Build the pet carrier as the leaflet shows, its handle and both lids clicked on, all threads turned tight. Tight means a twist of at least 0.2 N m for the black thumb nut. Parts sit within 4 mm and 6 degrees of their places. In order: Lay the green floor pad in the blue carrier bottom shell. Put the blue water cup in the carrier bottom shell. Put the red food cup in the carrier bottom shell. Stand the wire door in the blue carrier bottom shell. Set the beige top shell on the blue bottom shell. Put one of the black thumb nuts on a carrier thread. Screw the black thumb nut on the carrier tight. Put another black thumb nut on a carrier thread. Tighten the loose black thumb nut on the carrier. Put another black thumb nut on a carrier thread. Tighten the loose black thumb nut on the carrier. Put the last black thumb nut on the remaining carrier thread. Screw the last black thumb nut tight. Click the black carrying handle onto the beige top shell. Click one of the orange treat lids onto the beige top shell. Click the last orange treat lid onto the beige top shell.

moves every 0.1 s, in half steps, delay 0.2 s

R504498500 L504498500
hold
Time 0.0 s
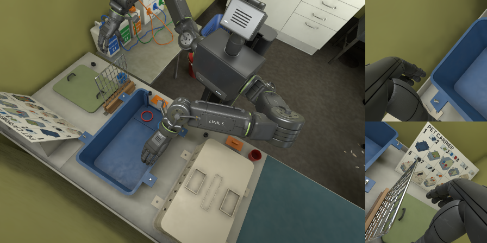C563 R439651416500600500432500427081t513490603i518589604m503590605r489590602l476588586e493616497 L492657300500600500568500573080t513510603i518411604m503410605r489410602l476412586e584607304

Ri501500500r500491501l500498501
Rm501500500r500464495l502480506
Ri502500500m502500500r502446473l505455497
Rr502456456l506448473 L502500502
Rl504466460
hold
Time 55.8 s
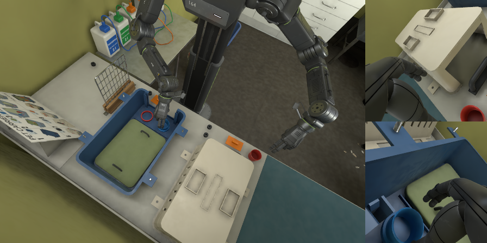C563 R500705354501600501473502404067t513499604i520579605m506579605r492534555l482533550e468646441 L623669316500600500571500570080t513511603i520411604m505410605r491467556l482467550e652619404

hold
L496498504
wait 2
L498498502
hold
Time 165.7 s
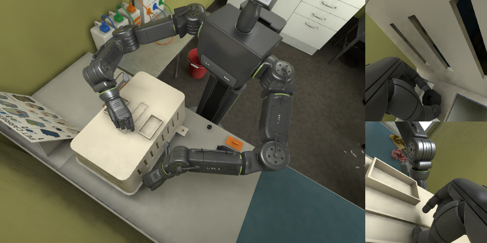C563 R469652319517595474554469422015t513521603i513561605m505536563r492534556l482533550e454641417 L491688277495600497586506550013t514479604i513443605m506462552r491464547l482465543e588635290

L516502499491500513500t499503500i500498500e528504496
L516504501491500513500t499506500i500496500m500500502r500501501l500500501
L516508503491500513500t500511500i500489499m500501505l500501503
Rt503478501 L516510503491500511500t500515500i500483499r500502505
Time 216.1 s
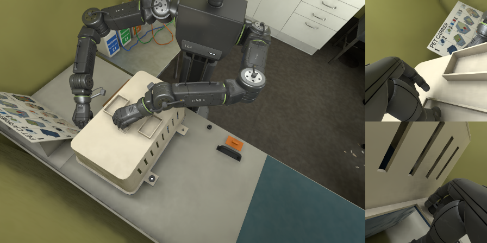C563 R419692329509593463502463407042t513500605i514573606m505537562r491534555l482533550e419644438 L463652322471595490590531531016t513480604i513439605m505464562r492466555l482468550e570616346

R449498510
R461500515 Lt502521501
R477500512i498498500
Ri499498500
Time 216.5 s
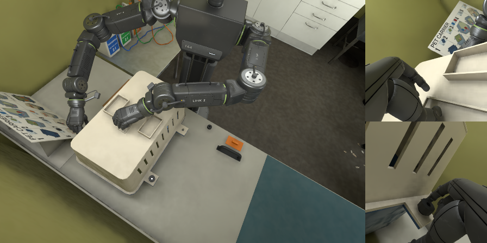C563 R412692328509593463502463407046t513500605i512581605m505537562r491534555l482533550e420645437 L463652322471595490590531531017t513481604i513439605m505464562r492466555l482468550e570616346

Ri500498500
hold
R502500500
R503500512
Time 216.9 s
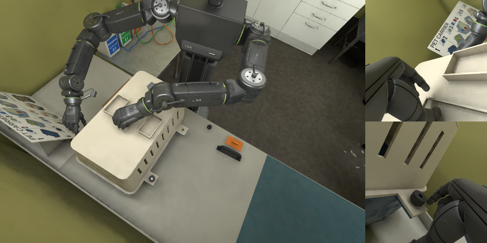C563 R411692329509593463501463407045t513500605i512579605m505537562r491534555l482533550e420646437 L463652322471595490590531531017t513481604i513439605m505464562r492466555l482468550e570616346

R504500532
R515500545
R533500546
R548500525
R554502494
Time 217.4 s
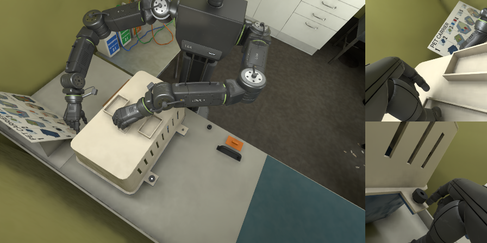C563 R412692334509593463501463407045t513500605i512579605m505537562r491534555l482533550e418643443 L463652322471595490590531531017t513481604i513439605m505464562r492466555l482468550e570616346

R542502467e504506470
R523500448e509514453
R494500448i501501500
R471500458i500504500
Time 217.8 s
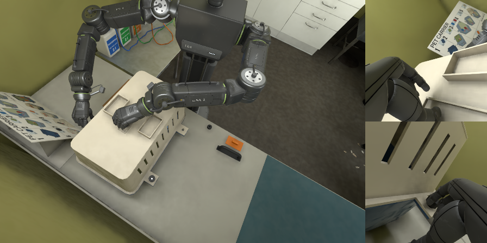C563 R420692333509593463501463407043t513500605i512575605m505537562r491534555l482533550e418642441 L463652322471595490590531531017t513481604i513439605m505464562r492466555l482468550e570616346

R454500477i499505500
R446500504
R453500517i497501500
hold
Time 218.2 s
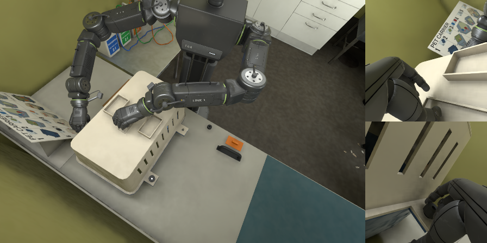C563 R416692327509593463502463407046t513500605i514581605m505537562r491534555l482533550e420645436 L463652322471595490590531531016t514480604i513439605m505464562r492466555l482468550e570616346

Ri499498500 Lt502521501
Ri500498500
R500500500i501498500
Lt502520501
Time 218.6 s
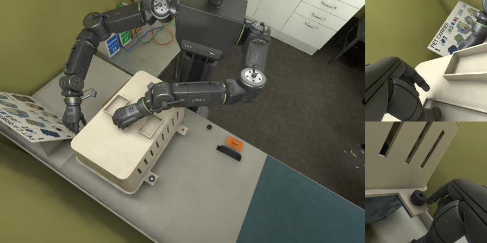C563 R411692329509593463502463407045t513500605i512579605m505537562r491534555l482533550e420645437 L463652322471595490590531531017t513481604i513439605m505464562r492466555l482468550e570616346

R500500498t500501500i501498500
R501496492504494500500t500506500i500493500
R501494484510486499500t500510500i500489500
R502492478514480499500t500509500i500488500
R504492478514478499500t500508500i500489500 Lt502520501
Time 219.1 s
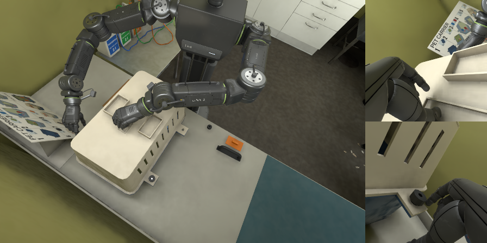C563 R411692328510593465504465406037t513505605i513572605m505537562r491534555l482533550e420646435 L463652322471595490590531531017t513481604i513439605m505464562r492466555l482468550e570616346

R509492479514478499500t500508500i500495500
R509490481514478499500t500503500i500499500
R511490483516478501500t500502499i501494499
R513492483516478501500t501507498i502488498m500500498r500500498l500500498
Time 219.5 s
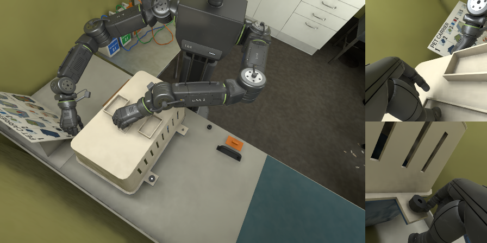C563 R411690325515596476517473405023t513514605i512562605m505537562r491534555l482533550e422646427 L462652322471595490590531531017t513481604i513439605m505464562r492466555l482468550e570616346

R515488485516476501500t501513497i502484496m500500497
R517484487514476501500t501513498r500500497 Lt501519501
R519484489514476503500t499497501i500505501m500500502r500500501l500500501
R522488493514476503500t499493502i500508501m500500502
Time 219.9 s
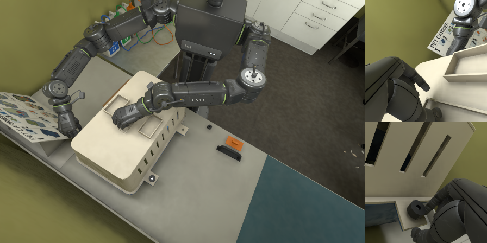C563 R413689322517598487529482406008t514526602i513555604m506537559r491534553l482533548e425645418 L462652322471595491590530531019t514483604i513439605m505464562r492466555l482468550e570616346

R518494495516478503500i500508501 Lt500517501
R514502497514480503500m500500501r500500501 Lt500517501
R508504495510486503500i500499500
hold
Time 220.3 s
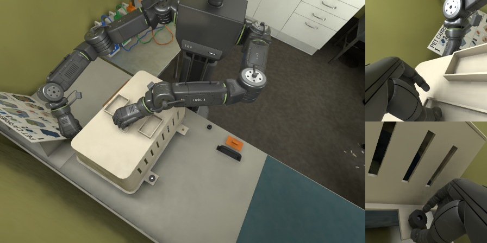C563 R416688322517598496540489409019t513518604i513563605m506537561r491534555l482533550e428643410 L463652322471595490590531531017t513481605i513439605m505464562r492466555l482468550e570616346

Lt500518500
hold
Lt499518500
hold
Rt500506500i500494500
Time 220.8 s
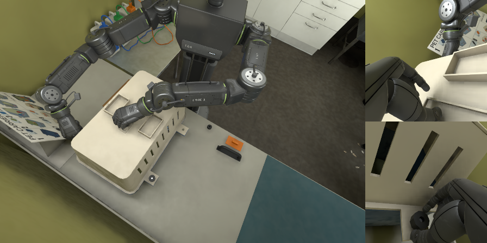C563 R416688322516599498543492410019t512518605i513562605m506537562r491534555l482533550e430642408 L463652322471595491590531531018t513482604i513439605m505464562r492466555l482468550e570616346

Rt500511500i500488500
Rt500505499i500495499
Rt501515495i502486495m500500498r500500498l500500499
Rt503527489i505475488m500500497l500500498 Lt499517501
Rt504532485i506469485r500500497l501500498
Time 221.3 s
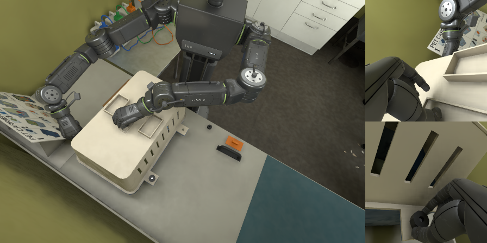C563 R416688322516599498543492410012t513522605i512557606m506537562r491534555l482533550e430642408 L463652322471595491590531531018t513482604i513439605m505464562r492466555l482468550e570616346

R502500500t503531486i506470486m500500497l501501498 Lt499516501
Rt503531486m500500497r500500498l501501498
Rr500500498
Ri506470485m500500497r500500498l500500498
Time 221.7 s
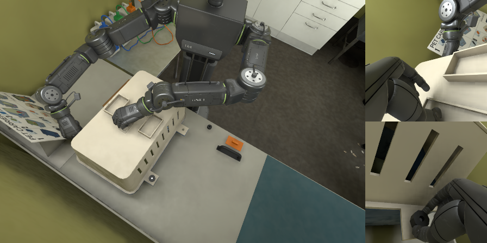C563 R416688322516599498543492410009t513524604i512556605m506537558r492534552l482534547e430642408 L463652322471595491590531531018t513482604i513439605m505464562r492466555l482468550e570616346

hold
Rm500500498r500500498l500500498 Lt500515501
Rm500500498r500501498
R502500498500512500500
R502500500500526500500 Lt500515502
R502500500500540500500m500501499r500501499l500501499
